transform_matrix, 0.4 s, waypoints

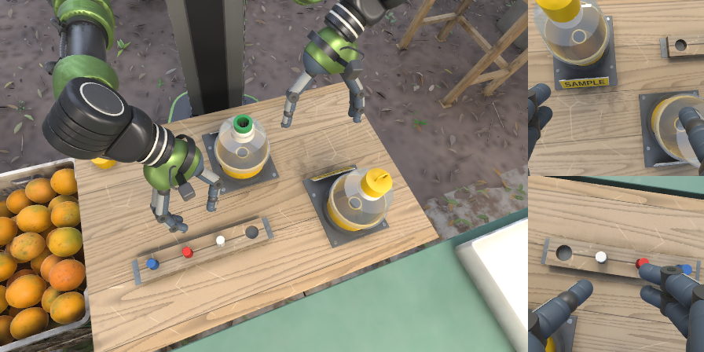R 648 94 133, 37 22 -90, 59 -81 5, 43, tips 0 -31 145, 12 29 147, -12 30 146. L 462 314 204, 40 9 -91, 24 -97 0, 120, tips 0 69 146, 12 -68 147, -12 -68 147. Camera 806 189 635, -44 4 -90, -5 100 7
right matrix: 0.718 0.588 0.373 0.648 0.549 -0.807 0.217 0.094 0.428 0.049 -0.902 0.133; gripper: 0.043; thumb: 0.000 -0.031 0.145; index: 0.012 0.029 0.147; middle: -0.012 0.030 0.146
left matrix: 0.887 0.235 0.398 0.462 0.216 -0.972 0.094 0.314 0.409 0.003 -0.913 0.204; gripper: 0.120; thumb: 0.000 0.069 0.146; index: 0.012 -0.068 0.147; middle: -0.012 -0.068 0.147

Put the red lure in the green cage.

right matrix: 0.738 0.547 0.394 0.695 0.514 -0.835 0.198 0.075 0.437 0.056 -0.898 0.071; gripper: 0.044
left gripper: 0.121; thumb: 0.000 0.070 0.146
